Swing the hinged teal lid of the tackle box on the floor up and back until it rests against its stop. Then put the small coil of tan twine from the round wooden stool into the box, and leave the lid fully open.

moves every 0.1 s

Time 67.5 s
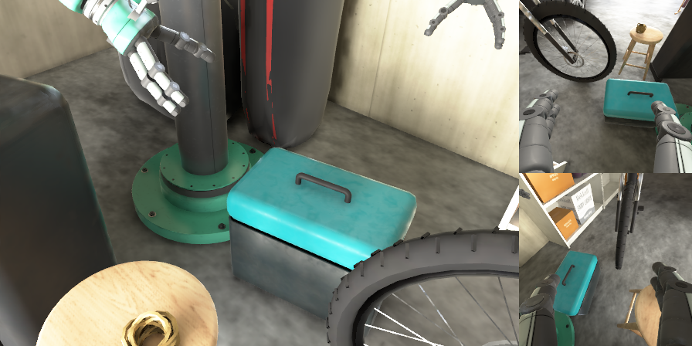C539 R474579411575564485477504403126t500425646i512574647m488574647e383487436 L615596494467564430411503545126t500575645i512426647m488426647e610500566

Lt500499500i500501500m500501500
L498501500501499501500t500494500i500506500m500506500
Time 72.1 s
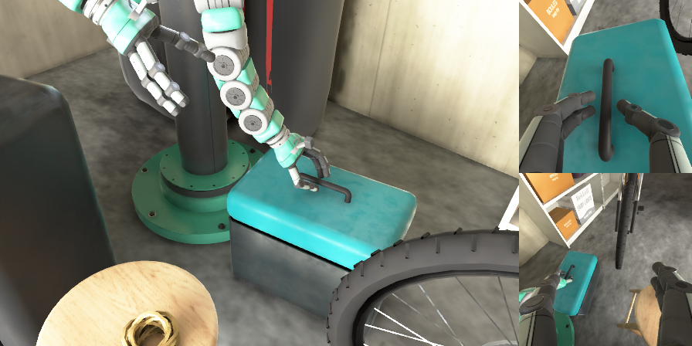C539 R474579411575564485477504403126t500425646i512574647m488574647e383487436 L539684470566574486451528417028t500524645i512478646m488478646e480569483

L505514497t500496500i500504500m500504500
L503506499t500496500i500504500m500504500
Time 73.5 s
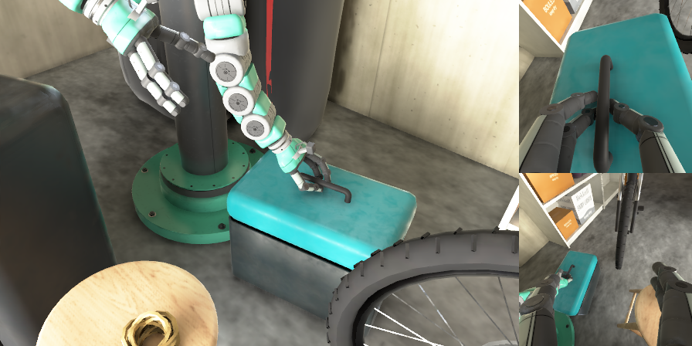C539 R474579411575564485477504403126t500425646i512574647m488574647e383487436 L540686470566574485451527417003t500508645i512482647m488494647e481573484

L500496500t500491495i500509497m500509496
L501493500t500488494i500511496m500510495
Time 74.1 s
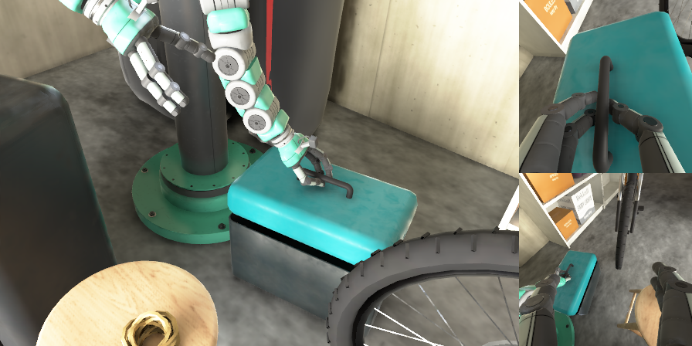C539 R474579411575564485477504403126t500425646i512574647m488574647e383487436 L541683471565574484451525417000t500507645i512483646m488499645e482570485

L498495496499500500500t500480488i500518493m500513493
Lt500478486i500520492m500514492
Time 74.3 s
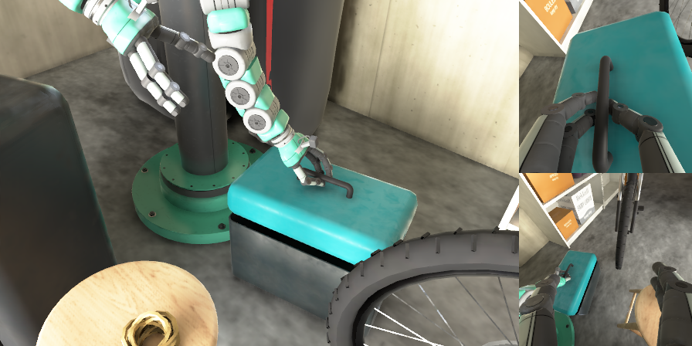C539 R474579411575564485477504403126t500425646i512574647m488574647e383487436 L541683472565574484451525416000t500506644i512483646m488499645e482570485

hold
Lt500478486i500521491m500515492
L500495498497501501500
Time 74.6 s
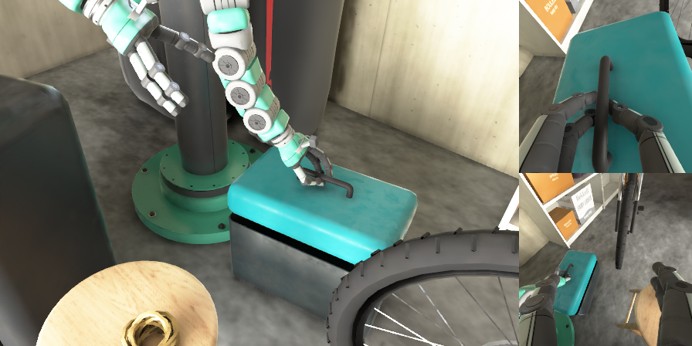C539 R474579411575564485477504403126t500425646i512574647m488574647e383487436 L541683472565574484451525416000t500506644i512484646m488499644e482570485

L502493502495501503500
L506491509492500505500
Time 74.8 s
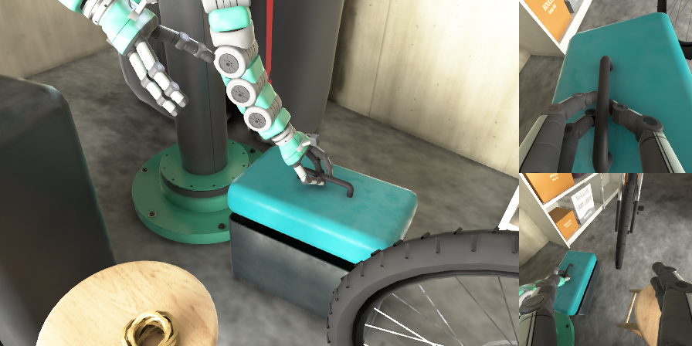C539 R474579411575564485477504403126t500425646i512574647m488574647e383487436 L542683472564575481450521416000t500506644i512484646m488500644e484569486

L509490514489500506500e533485510
L512488519486500508500t500478487i500520492e549484512
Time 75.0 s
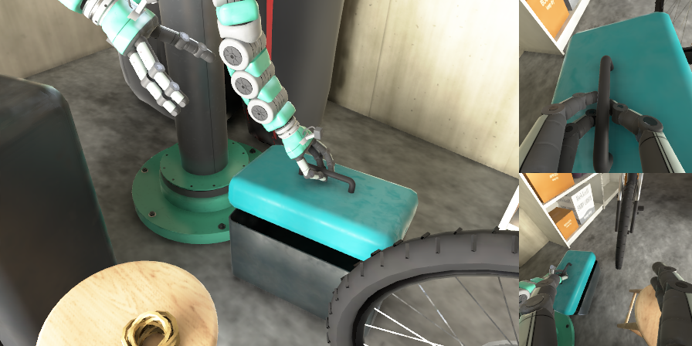C539 R474579411575564485477504403126t500425646i512574647m488574647e383487436 L543681475561576476450513415000t500506644i512485646m488501644e489566488

R500500500 L513487522484500510500i500518493
L514487524483500511500
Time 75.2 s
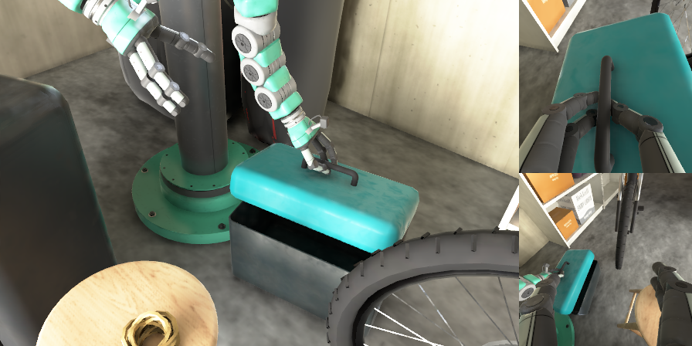C539 R474579411575564485477504403126t500425646i512574647m488574647e383487436 L546678479556576467449500414000t500506644i512486645m488502643e502562491

L514489525483500511500
L513492524484500510500
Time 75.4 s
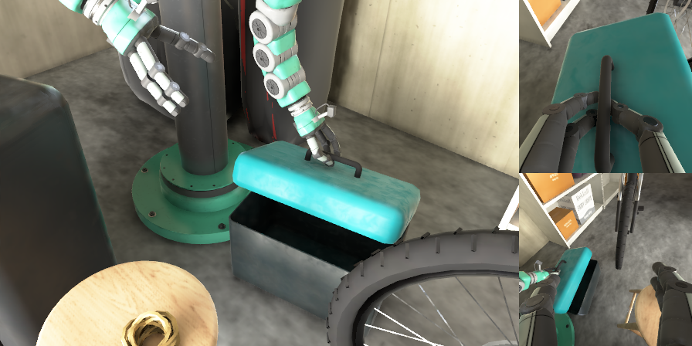C539 R474579411576564485477504403126t500425646i512574647m488574647e383487436 L548675483550576458450486415000t500506644i512487645m488502643e518561497

L512494522486500509500
L512495521487501508500
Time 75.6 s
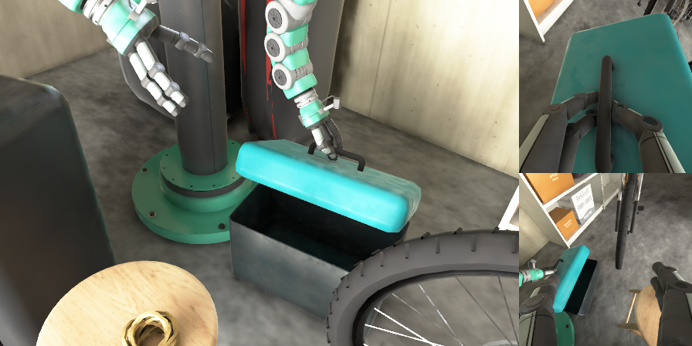C539 R474579411576564485477504403126t500425646i512574647m488574647e383487436 L551673487546574451451475417000t500506644i512487645m488502643e532562505

L512497521487501507500
L511498520488500507500
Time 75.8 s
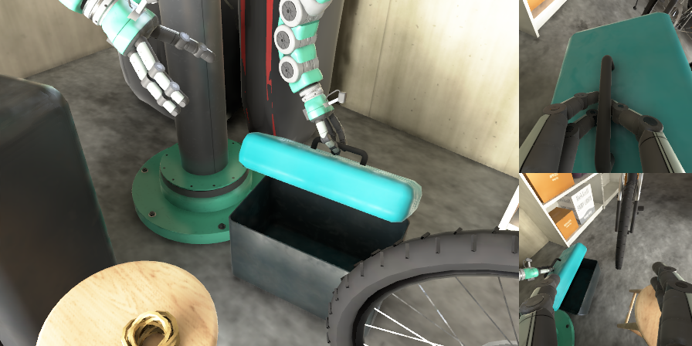C539 R474579411576564485477504403126t500425646i512574647m488574647e383487436 L553672491542571444452465419000t500506644i512487645m488502643e544565514

L511499520488500507500
L511500520488500508500
